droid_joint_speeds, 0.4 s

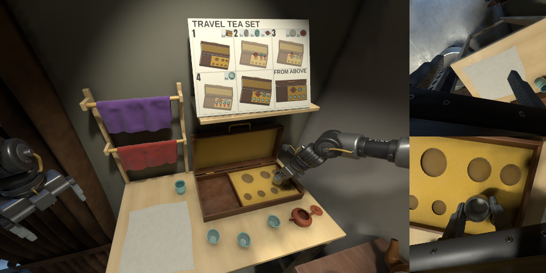R joints 97 70 -121 99 -44 -3 96, 522 -493 96, 35 14 -93, 36 -93 -1, 39. L joints 127 44 -126 123 -69 17 -147, 447 317 261, 0 0 -100, 75 -66 0, 110. Torso joints 789. Base. Head -14 35. Camera 135 -22 681, 79 -20 -58, -25 -97 0

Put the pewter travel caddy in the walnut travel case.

[-0.10, -0.14, 0.03, -0.46, 0.07, 0.26, -0.20, 0.67, 0.00, 0.00, 0.00, 0.00, 0.00, 0.00, 0.00, 0.00, 0.000, 0.000, 0.000, 0.000, 0.00, 0.00]
